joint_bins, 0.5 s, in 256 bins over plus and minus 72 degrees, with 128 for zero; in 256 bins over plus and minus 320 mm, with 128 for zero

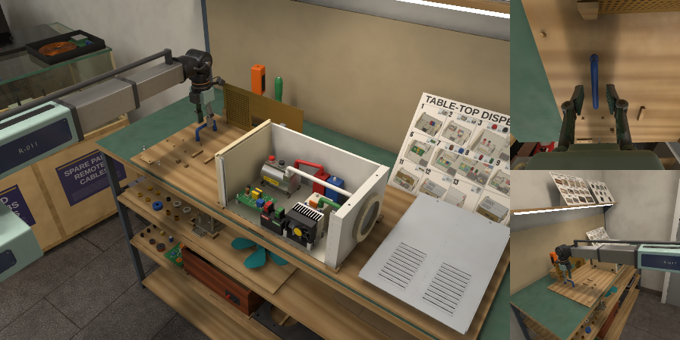R joints -4 88 174 175 0 -88 4, 856 60 73, 0 0 -100, 1 -100 0, 38. Torso joints 701. Base. Camera -33 -926 829, 61 52 -60, 63 -77 -2

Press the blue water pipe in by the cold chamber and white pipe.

128 128 128 128 128 128 128 1 128 128 128 128
